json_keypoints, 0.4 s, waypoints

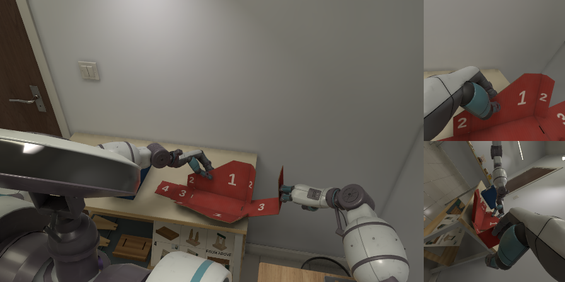R 716 -306 970, 49 26 -83, -3 96 29, 54, tips 22 20 153, 29 95 155, 5 95 155. L 818 60 894, -4 -72 -70, -100 3 3, 0, tips 24 -47 152, 30 -66 155, 6 -62 152. Base. Camera -171 -313 1913, 74 27 -62, 34 -94 0
{"right": {"points": [656.8, -337.2, 1069.8, 717.3, -341.2, 959.8, 715.1, -270.0, 981.1], "thumb": [21.6, 20.4, 153.4], "index": [29.4, 95.1, 154.9], "middle": [5.3, 95.3, 155.2]}, "left": {"points": [823.2, 145.9, 977.6, 808.4, 60.1, 894.4, 828.4, 59.6, 893.9], "thumb": [23.9, -47.3, 152.2], "index": [29.9, -66.3, 155.2], "middle": [6.1, -61.5, 152.1]}, "base": [0.0, 0.0, 0.000]}

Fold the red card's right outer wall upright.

{"right": {"points": [661.2, -330.3, 1076.1, 718.4, -333.2, 964.3, 716.7, -261.9, 986.5], "thumb": [21.7, 20.2, 153.4], "index": [29.4, 95.3, 154.9], "middle": [5.2, 96.2, 154.2]}, "left": {"points": [817.8, 145.0, 977.9, 806.2, 59.1, 894.3, 826.2, 58.4, 894.7], "thumb": [24.2, -77.4, 139.1], "index": [28.1, -37.7, 141.0], "middle": [6.3, -58.2, 150.5]}, "base": [-0.2, 0.0, 0.000]}
